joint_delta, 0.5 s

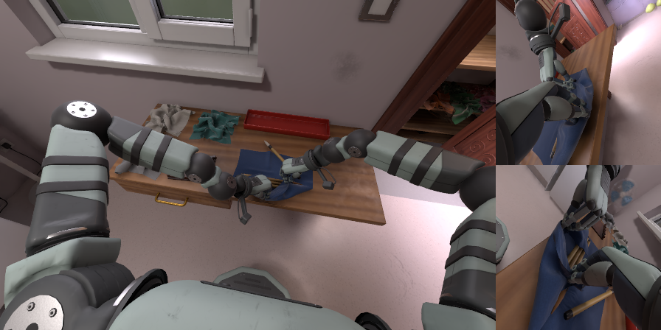R joints 96 36 69 95 38 -20 -111, 479 -67 834, -1 0 -100, 4 100 0, 0, tips 12 35 106, 18 43 106, 4 42 106, -10 39 102. L joints 103 34 56 130 22 34 -58, 399 8 842, 4 -16 -99, -70 70 -14, 0, tips 13 -37 105, 20 -45 106, 2 -38 106, -10 -38 102. Torso joints 688. Base. Head 10 55. Camera 126 13 1410, 56 10 -82, 17 -98 0

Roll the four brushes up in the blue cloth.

R532544511564516521550501t504534483i497480490m500490495r500500500 L499497500497500499500501t503467484i495522490m502509495r500500500 B500500500
